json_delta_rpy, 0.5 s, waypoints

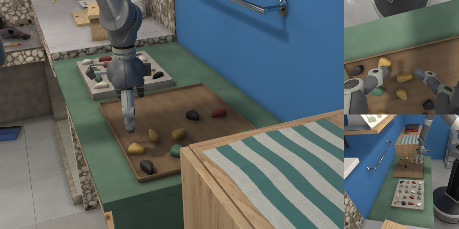R 262 -383 86, 0 1 -100, 85 53 1, 59, tips 0 -42 176, 30 124 157, 0 40 178, -30 125 157. Base. Camera -622 -1006 628, 78 44 -45, 46 -88 -5

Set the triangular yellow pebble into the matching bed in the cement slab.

{"arm": {"position": {"x": -41.2, "y": -31.7, "z": -29.8}, "rotation": {"roll": -0.5, "pitch": 0.3, "yaw": 6.3}, "thumb": {"thumb_x": 0.0, "thumb_y": 0.4, "thumb_z": 0.0}, "index": {"index_x": 0.0, "index_y": 0.1, "index_z": -0.1}, "middle": {"middle_x": 0.0, "middle_y": 0.2, "middle_z": 0.0}, "ring": {"ring_x": 0.0, "ring_y": -0.6, "ring_z": 0.6}}}
